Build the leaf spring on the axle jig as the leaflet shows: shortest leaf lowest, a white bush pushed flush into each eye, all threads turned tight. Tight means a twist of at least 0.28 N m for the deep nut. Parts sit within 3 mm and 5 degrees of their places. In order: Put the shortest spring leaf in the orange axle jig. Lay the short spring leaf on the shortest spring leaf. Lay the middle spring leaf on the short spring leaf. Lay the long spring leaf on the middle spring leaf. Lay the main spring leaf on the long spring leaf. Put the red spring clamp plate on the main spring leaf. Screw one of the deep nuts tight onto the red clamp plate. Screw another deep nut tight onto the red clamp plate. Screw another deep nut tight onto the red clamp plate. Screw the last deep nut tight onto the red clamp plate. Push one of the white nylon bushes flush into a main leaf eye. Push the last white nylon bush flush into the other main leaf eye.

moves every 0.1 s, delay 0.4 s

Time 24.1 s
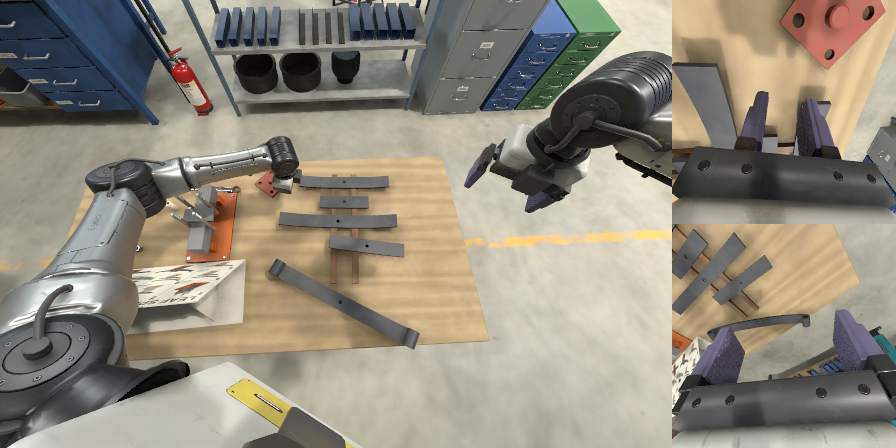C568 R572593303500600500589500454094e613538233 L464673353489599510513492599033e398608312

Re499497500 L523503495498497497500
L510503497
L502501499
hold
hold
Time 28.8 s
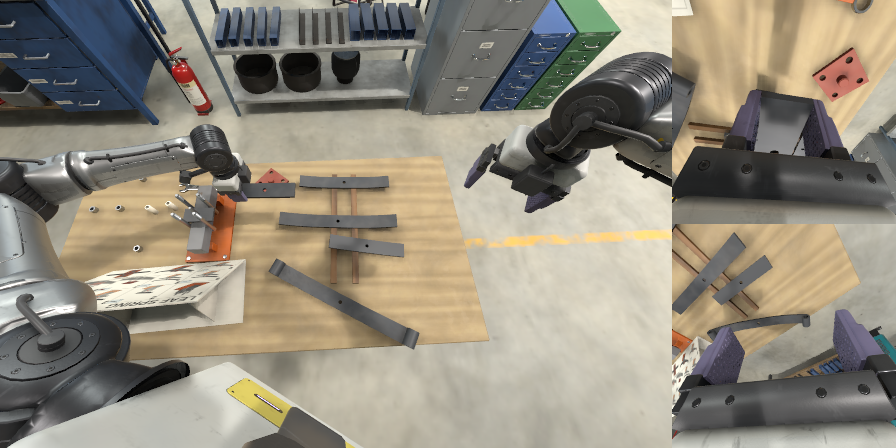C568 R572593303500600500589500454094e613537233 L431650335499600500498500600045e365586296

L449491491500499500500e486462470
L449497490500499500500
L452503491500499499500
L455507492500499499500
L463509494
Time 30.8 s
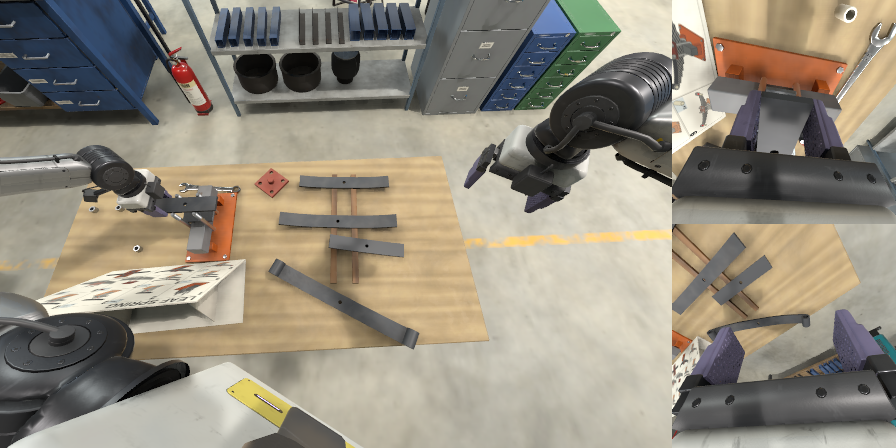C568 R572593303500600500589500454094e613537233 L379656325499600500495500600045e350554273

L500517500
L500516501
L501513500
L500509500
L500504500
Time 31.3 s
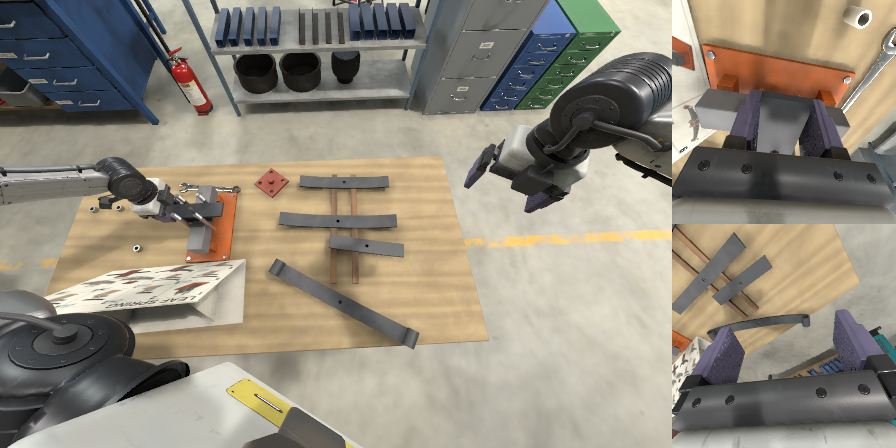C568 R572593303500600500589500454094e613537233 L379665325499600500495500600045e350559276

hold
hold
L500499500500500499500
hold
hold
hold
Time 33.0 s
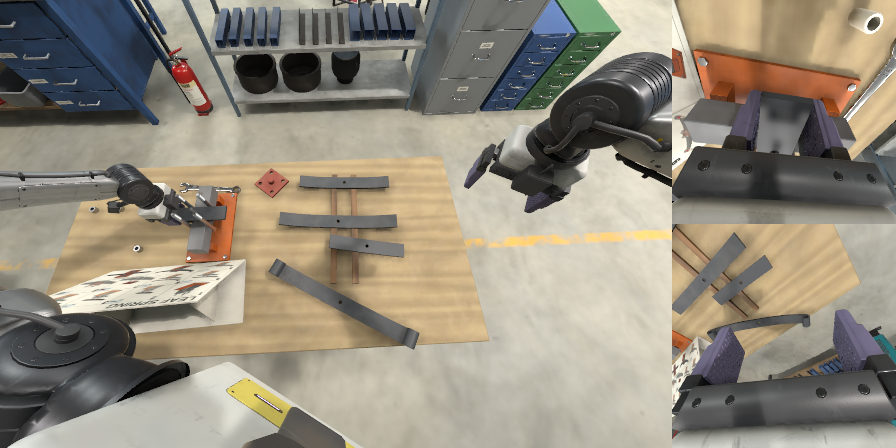C568 R572593303500600500589500454094e613537233 L379670325499600500495500600045e351563278

R510500495 L500488500
R520500490 L501476500
R531500484 L501462500
R539500480 L501452500
R543500478e518503466 L502446500
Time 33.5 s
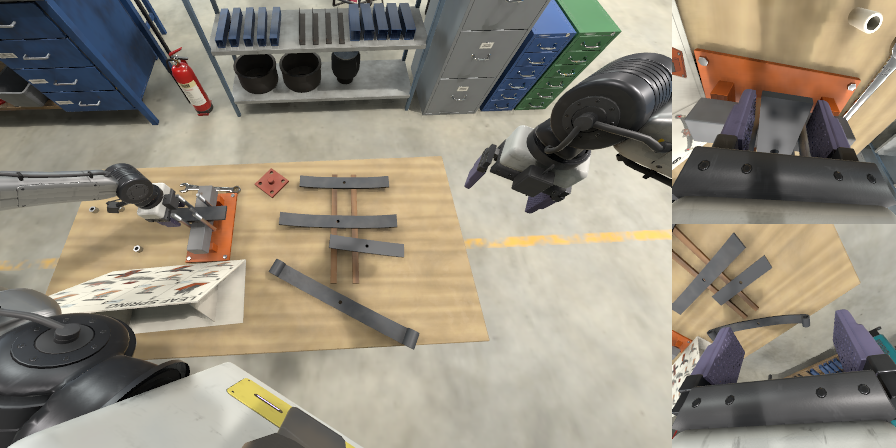C568 R573593303500600500589500454094e613538232 L379669325500600500495500600055e351562278

R544500477 L508450499500501501500
R544499477 L525468497
R544500477 L543489495499501501500
R542500478 L552504494499502501500
R538500481 L554511494
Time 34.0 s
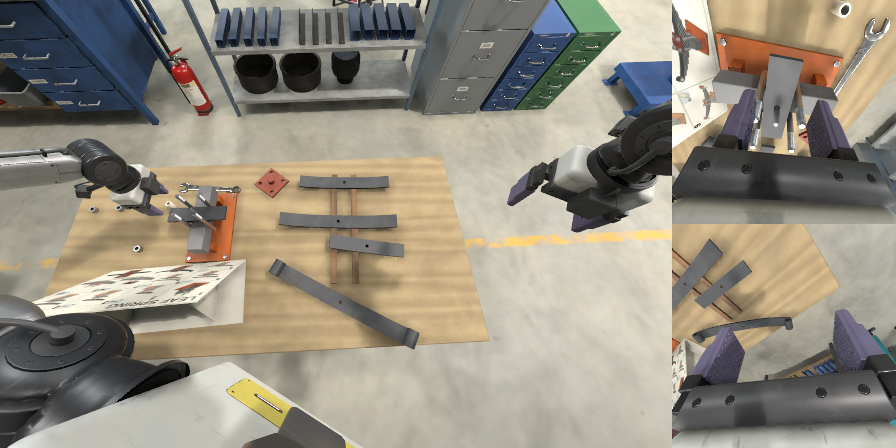C568 R591593293500600500589500454094e621540219 L379646325500600500495500600055e349550270

R529500485e505502480 L554514494500502501500
R520500490 L554514494
R510499495 L553514494500501501500
L553514494499501501500
R500500500 L553514494499502501500
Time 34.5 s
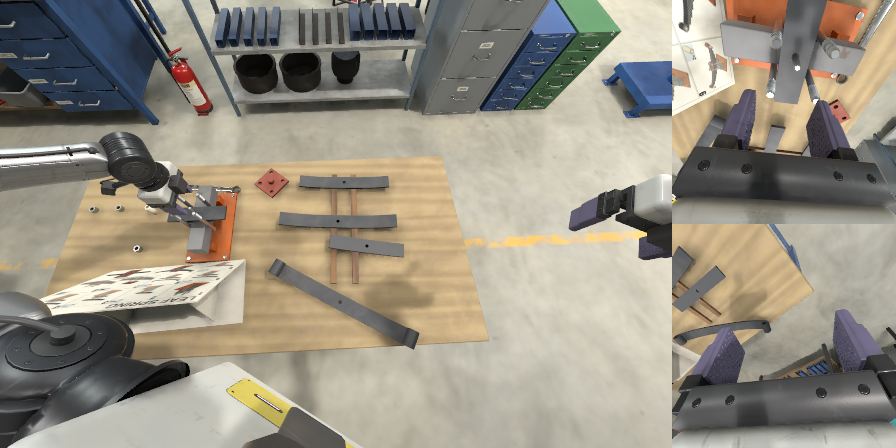C568 R614593281500600500589500454094e628544201 L406644322497600500498500600055e351558277

L553514494e529548529
L553514493500502500500
L554514493500502501500
L553514493
L554514494500501501500
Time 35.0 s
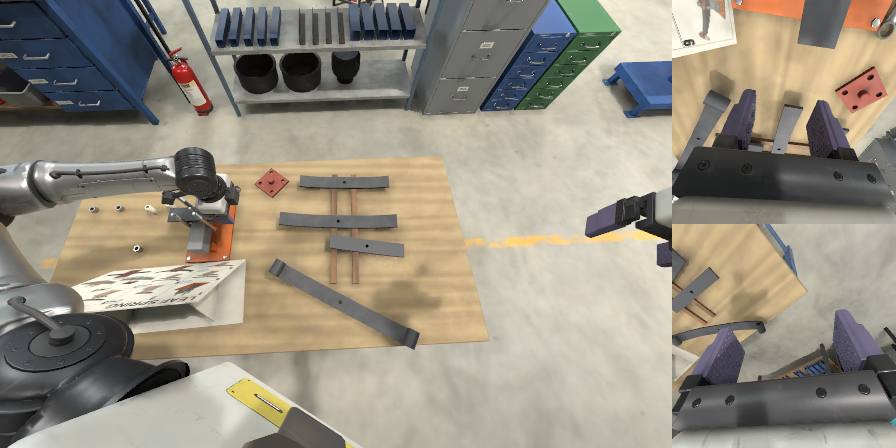C568 R617593280500600500589500454094e629544199 L431650319495600499501501600055e359579289

L553514494500502501500
L553514494500502501500
L553514493
L553513494500502501500
L553513494
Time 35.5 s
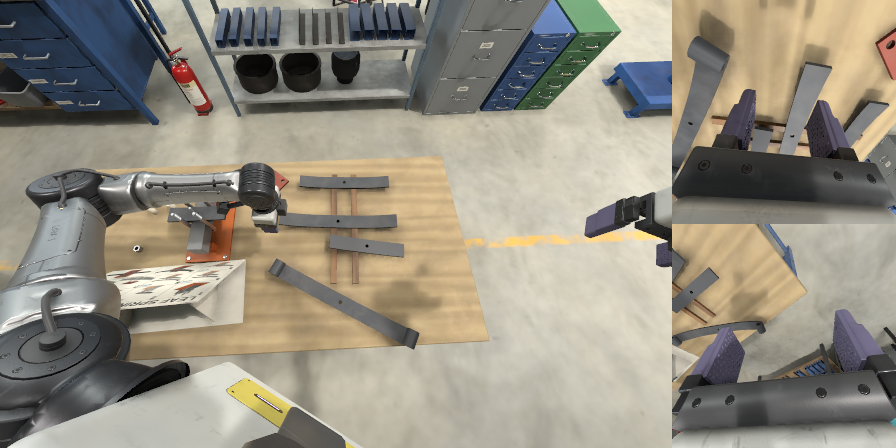C568 R617593280500600500589500454094e629544199 L459658316494600499503501600055e379602303

L554513494500501501500e554518508
L553514493499501501500
L553514494499502501500
L553513494500502500500
L553513493500502500500
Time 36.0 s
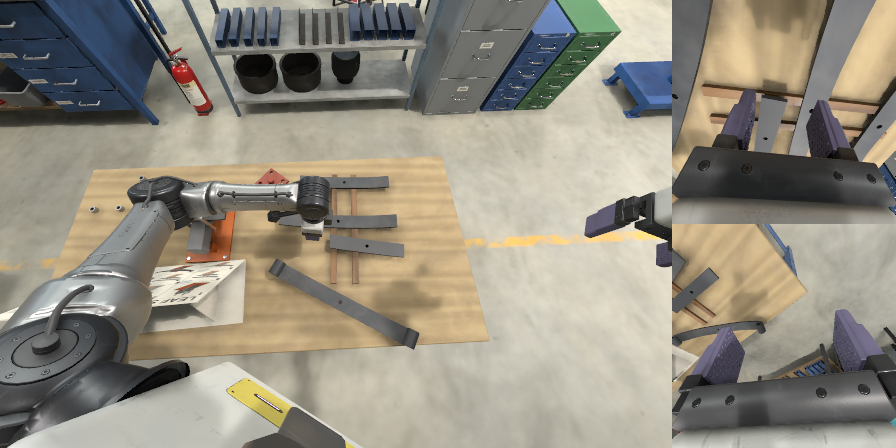C568 R617593280500600500589500454094e629544199 L488665313492600499506501600055e407618309

L551514494
L545514495500501501500
L531515496
L518514498501501500500
L506509500
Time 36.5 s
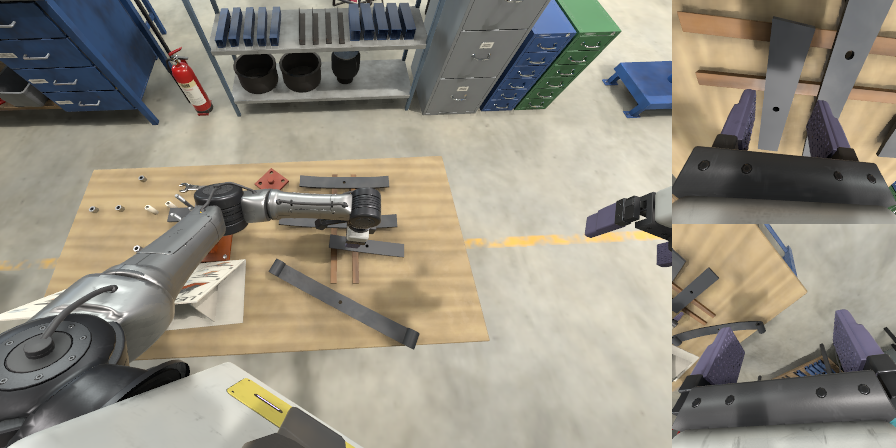C568 R617593280500600500589500454094e629544199 L516672309490599498509503600055e436625310

L501503500
hold
hold
L499507499
L497514499
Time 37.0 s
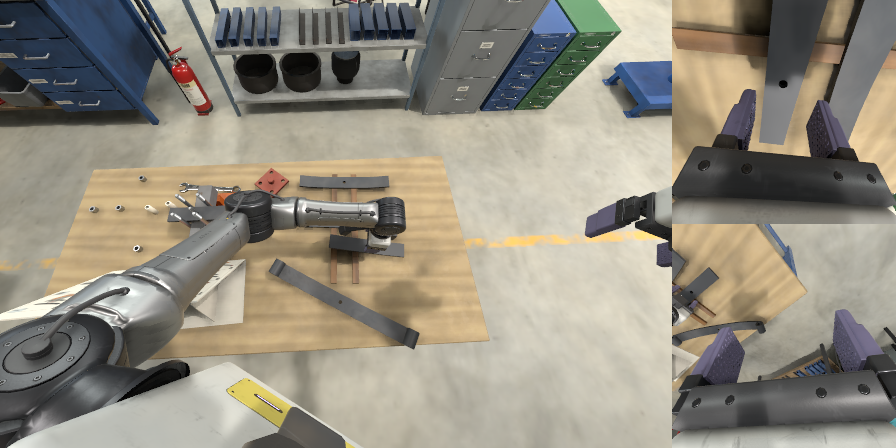C568 R617593280500600500589500454094e629544199 L528679308489599499510502599055e452627306

L496521498
L497523499
L498518500
L499510500
L499508500
L499510500
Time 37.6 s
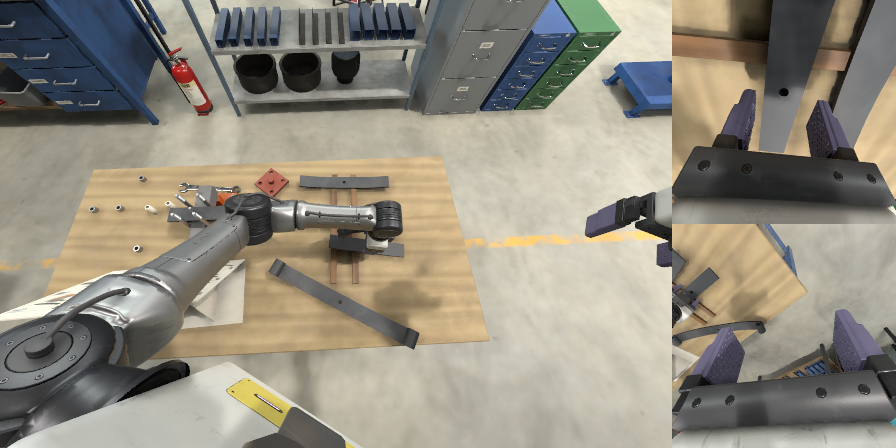C568 R617593280500600500589500454094e629544199 L527684307489599499510502599055e451629305

L499507500
hold
L501500500
hold
L500500500501500500460
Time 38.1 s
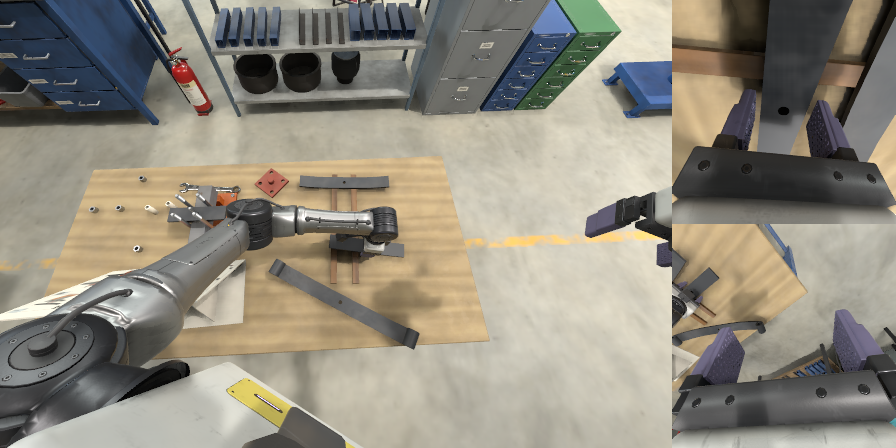C568 R617593280500600500589500454094e629544199 L526691307489599499510502599055e451631303

L500500500501500500460
L500500500500500500460
hold
hold
L500500500500500500460
L499498500500500500490
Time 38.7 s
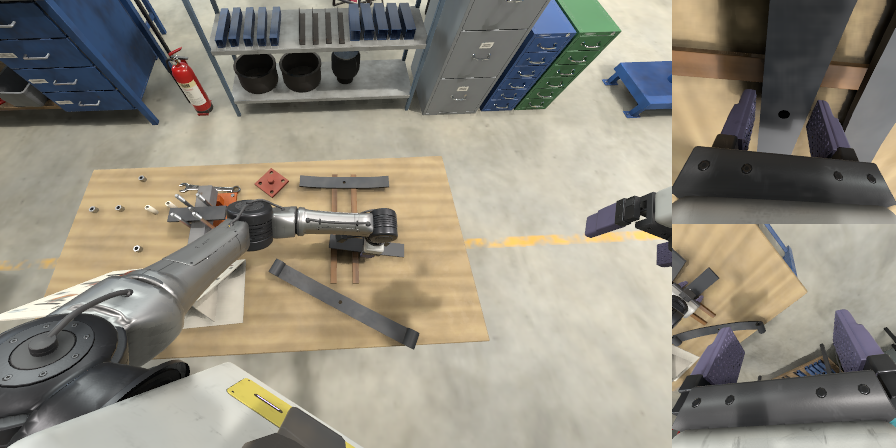C568 R617593280500600500589500454094e629544199 L526692307489599500510501599055e451631303

L498490500500500500490
L494480501500500500490
R500500501 L483472504500499499500
L470467506
L460468507500498499500e458487514
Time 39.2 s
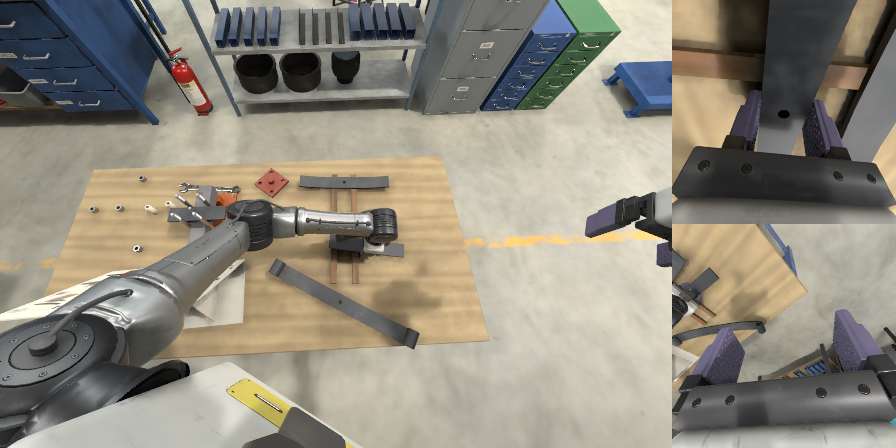C568 R617593280500600500589500454094e629544199 L526692307489599499510502599045e451631303

L456470507e455486512
L455471507500498499500e453486509
L455472507e453485506
L454473507500499499500e452483504
L453473507500498499500e452481502
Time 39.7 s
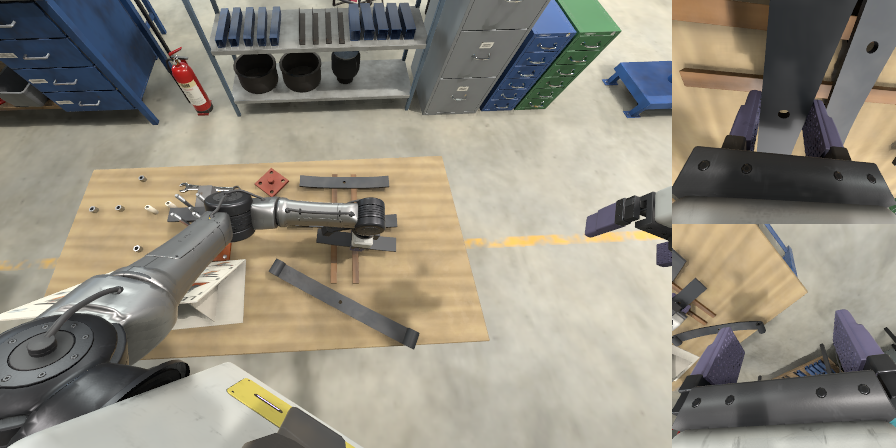C568 R617593280500600500589500454094e629544199 L515679309490600499509501600045e438628308

L452474507e452479500
L452474507500498500500e452476497
L453474508500498499500e452473494
L453475508500498499500e452471492
L452476507500499499500e452468489
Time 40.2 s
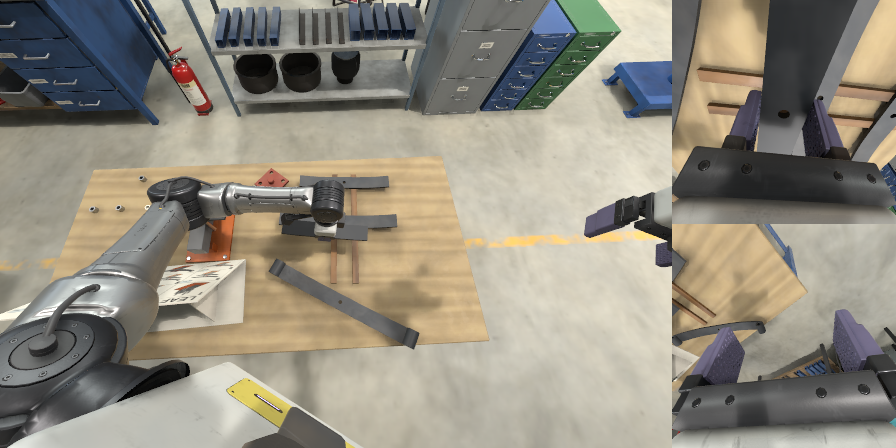C568 R617593280500600500589500454094e629544199 L490665312493600500506501600045e412619311

L451477507500498499500
L451477507
L451479508500498499500
L450480508
L449482508501498500500
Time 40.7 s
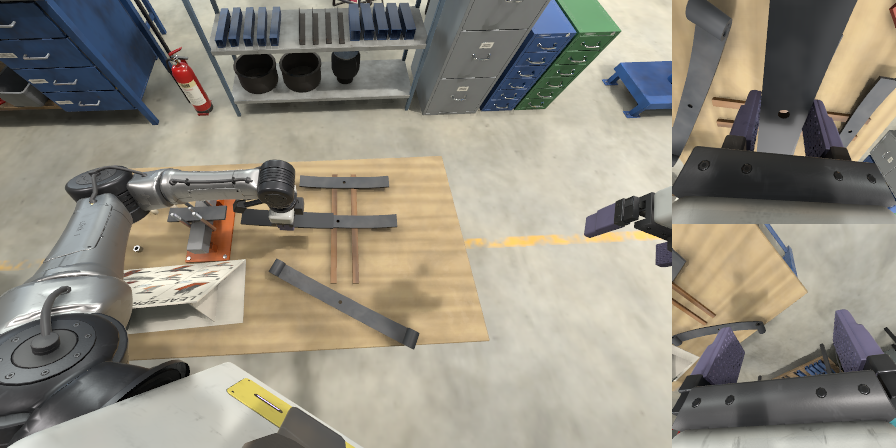C568 R617593280500600500589500454094e629544199 L465652316494600500503501600045e387605307

L449484508501498499500
L449487508500498499500
L448492509500498500500
L448497509500498500500
L448503508
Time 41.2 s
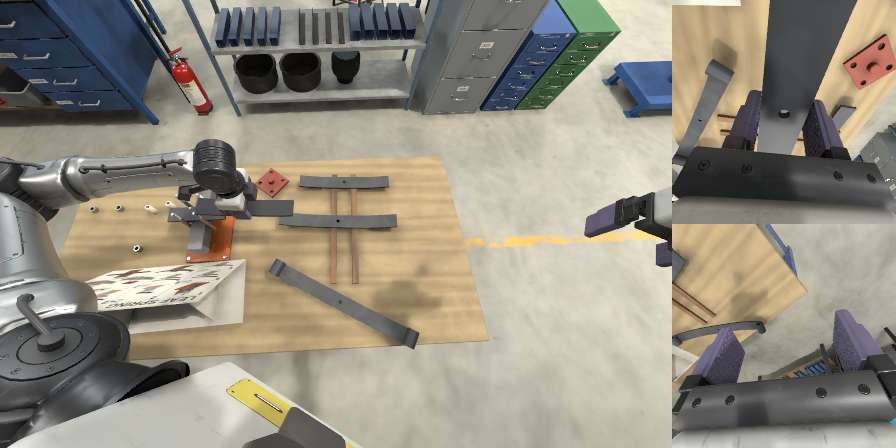C568 R617593280500600500589500454094e629544199 L439642319496600500500500600045e364584295

L449507508500498499500
L455509507
L463510506501498500500
L476511504
L487511502
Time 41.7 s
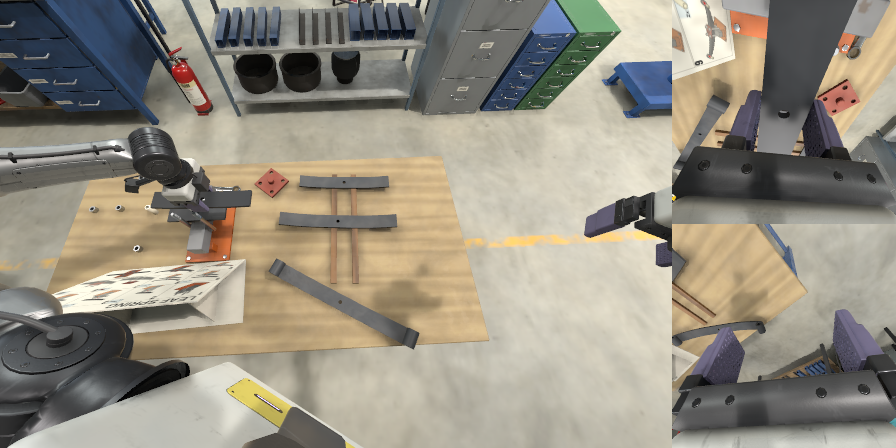C568 R617593280500600500589500454094e629544199 L412641323498600500497500600045e352561280

L495506501500500500500
L498501501
hold
hold
hold
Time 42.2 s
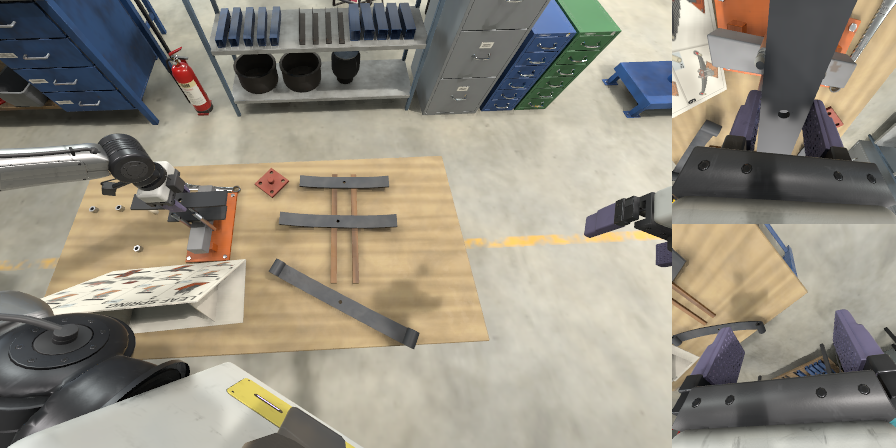C568 R617593280500600500589500454094e629544199 L395647326499600500495500600045e351555275

hold
L500505501
L500512501500500499500
L501515500
L500514500
L499514500
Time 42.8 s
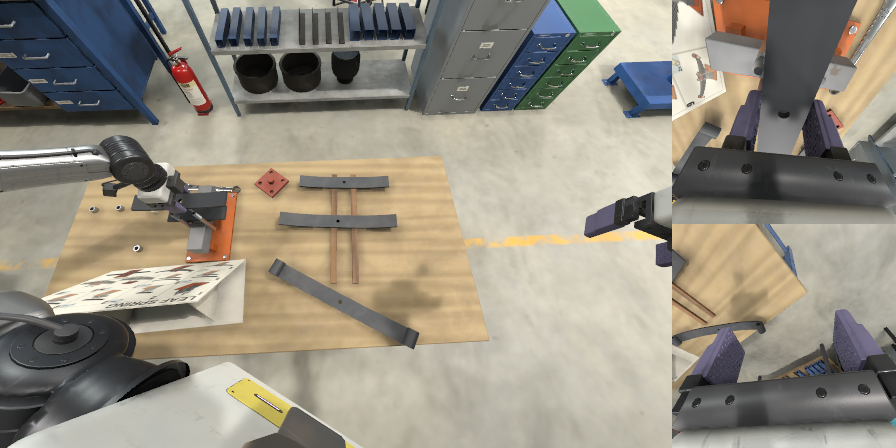C568 R617593280500600500589500454094e629544199 L395649326499600500495500600045e351556276

L499514500
L500513501
L500513501
L500514500
L500514500
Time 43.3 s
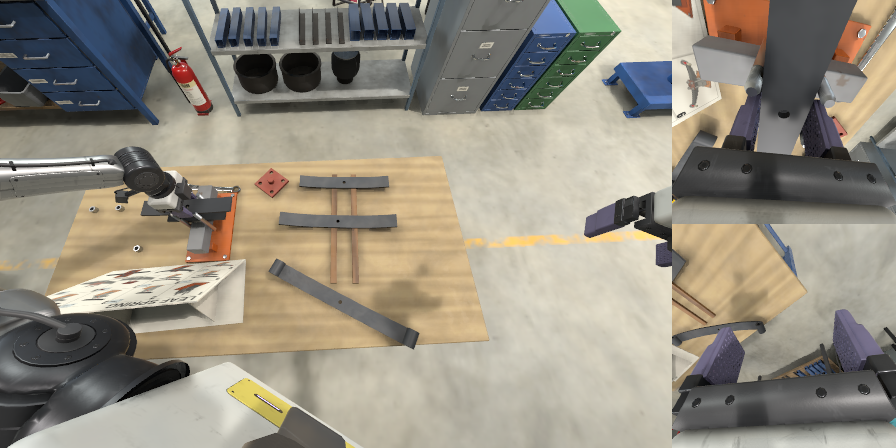C568 R617593280500600500589500454094e629544199 L395658326500600500495500600045e352561279

L500511501
L500507501
L499503500
L499500500
hold
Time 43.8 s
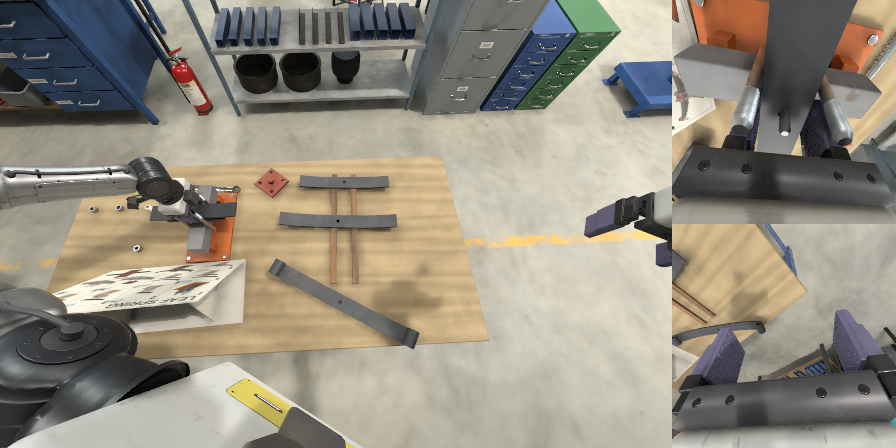C568 R617593280500600500589500454094e629544199 L395666326500600500495500600045e353565281

hold
L500498500500500500500
hold
hold
hold
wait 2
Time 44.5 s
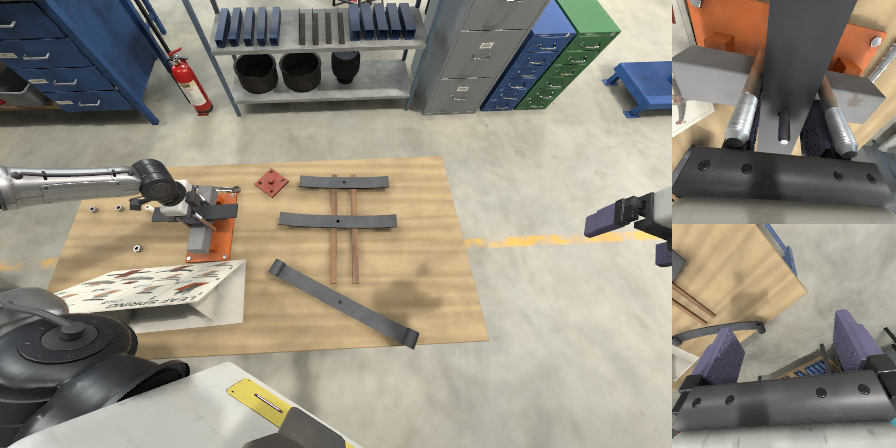C568 R617593280500600500589500454094e629544199 L395667326500600500495500600045e353567281

hold
hold
L500500500500500500510
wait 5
L500497500
L500488500
L500477501
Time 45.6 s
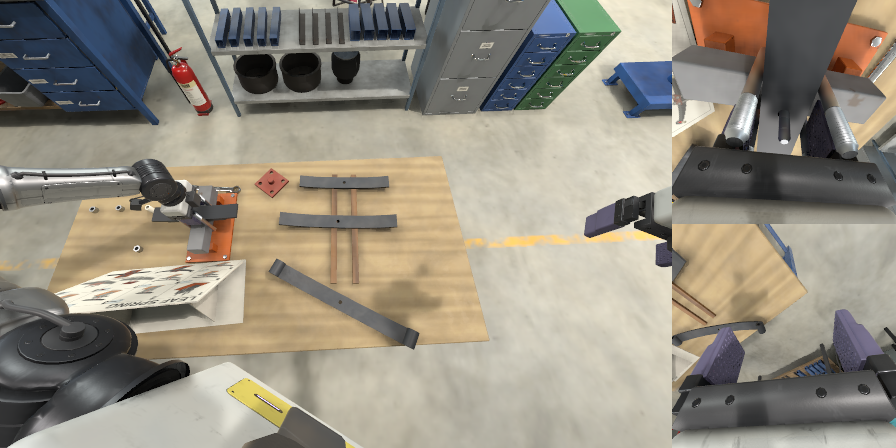C568 R617593280500600500589500454094e629544199 L395667326500600500495500600055e353567282

L499463501
L500453500
L501448500
L506451502
L522468508500501500500
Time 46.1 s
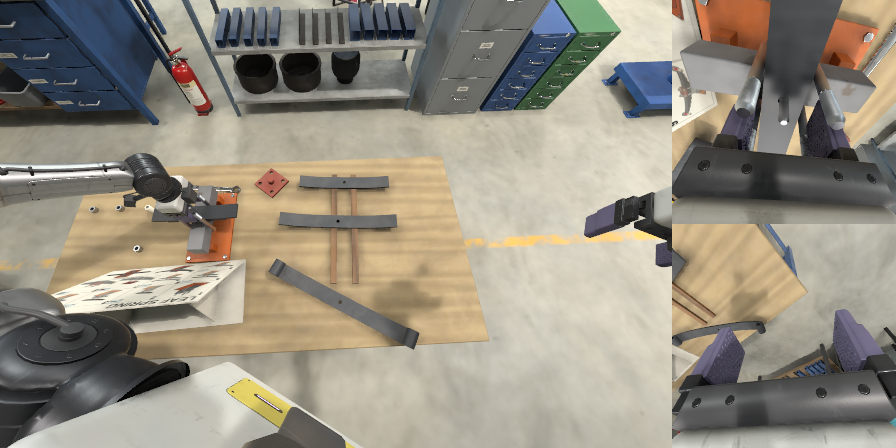C568 R617593280500600500589500454094e629544199 L395660326500600500495500600055e352563280

L538487514
L547505517
L549514518500501500500
L549517517
L549517517
